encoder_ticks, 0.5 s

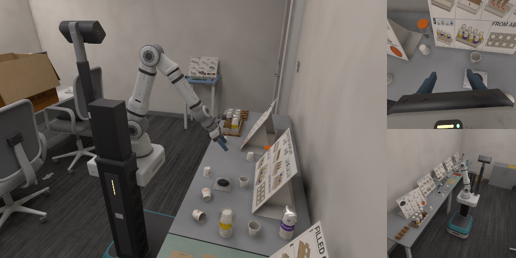R joints 82 13 133 -81 -6 -105, 148 -483 967, 17 -55 -82, -96 -27 -3, 74. Torso joints 485. Base. Camera -977 -677 1606, 86 28 -43, 31 -95 -1
2983,2196,3563,1132,1983,852,74,485,0,0,2048

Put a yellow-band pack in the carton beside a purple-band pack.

3055,2210,3552,990,2083,1051,74,485,0,0,2048
